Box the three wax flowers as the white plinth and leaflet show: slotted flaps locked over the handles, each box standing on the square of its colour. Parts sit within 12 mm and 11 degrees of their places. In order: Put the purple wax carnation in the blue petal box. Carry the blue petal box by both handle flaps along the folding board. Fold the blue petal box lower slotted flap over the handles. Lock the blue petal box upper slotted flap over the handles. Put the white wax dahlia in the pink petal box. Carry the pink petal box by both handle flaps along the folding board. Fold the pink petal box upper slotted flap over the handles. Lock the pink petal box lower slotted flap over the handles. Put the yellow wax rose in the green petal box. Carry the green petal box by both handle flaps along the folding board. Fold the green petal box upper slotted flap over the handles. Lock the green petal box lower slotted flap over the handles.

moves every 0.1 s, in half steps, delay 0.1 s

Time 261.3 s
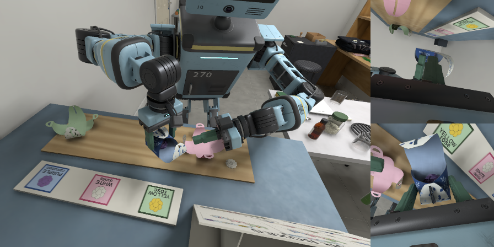C540 R490597342500600500434499425067e432547394 L515599345407534488513500401000e625584400

R500500500502396500500 L492500500
R500500500500410500500 L490500500
R500500500500446500500 L486496499
L482492498
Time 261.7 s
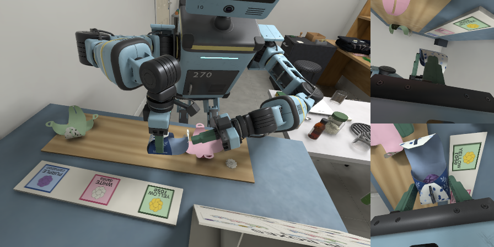C540 R490597342500600500504500400067e432549393 L513599345407534488513500401000e624584400

L478486499
R500500500500500500500 L476482498
L472482497
L470486497
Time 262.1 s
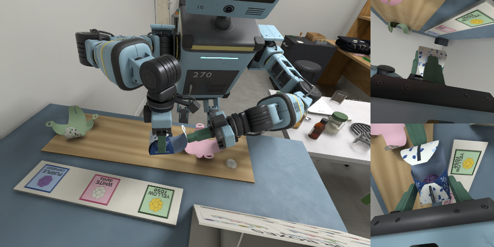C540 R490597342500600500512500401067e432549393 L509596344407534488513500401000e620583398

L470488497e473486493
L469492499e473488493
L472498497e474494496
L478502499e478500497
